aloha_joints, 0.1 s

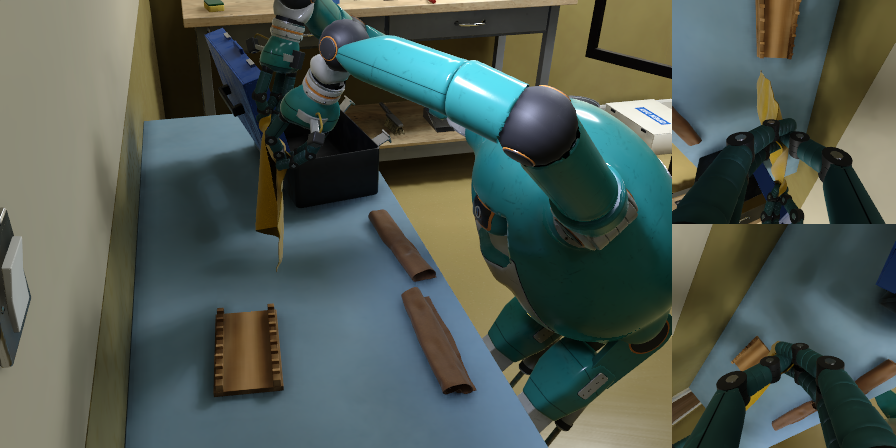R joints 136 67 -60 90 102 -101 -165, 556 -146 302, 31 17 -94, -66 -67 -34, 0, tips 0 0 143, 12 -1 146, -12 2 147. L joints 167 64 -107 93 -54 65 53, 552 53 305, 35 -36 -87, 93 -1 37, 0, tips 0 3 144, 12 5 144, -12 -6 148. Torso joints 335. Base. Camera 688 1075 788, -18 -84 -51, -98 21 0
[2.920, 1.124, -1.874, 1.629, -0.947, 1.139, 0.921, 0.00, 0.000, 0.003, 0.144, 0.012, 0.005, 0.144, -0.012, -0.006, 0.148, 2.374, 1.168, -1.051, 1.579, 1.774, -1.766, -2.884, 0.00, 0.000, 0.000, 0.143, 0.012, -0.001, 0.146, -0.012, 0.002, 0.147, 0.335, 0.000, 0.000, 0.000]

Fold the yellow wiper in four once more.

[2.922, 1.117, -1.876, 1.625, -0.948, 1.145, 0.920, 0.00, 0.000, -0.016, 0.134, 0.012, 0.016, 0.138, -0.012, 0.015, 0.137, 2.374, 1.168, -1.051, 1.578, 1.774, -1.766, -2.884, 0.00, 0.000, 0.016, 0.133, 0.012, -0.016, 0.137, -0.012, -0.016, 0.137, 0.335, 0.000, 0.000, 0.000]
